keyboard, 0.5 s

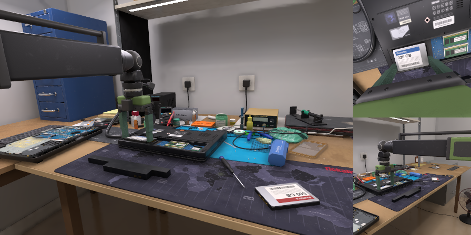R -151 223 711, 0 100 0, 87 0 -50, 100. Camera 272, -1 22 98, 100 5 0

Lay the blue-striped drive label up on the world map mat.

> r14 x13
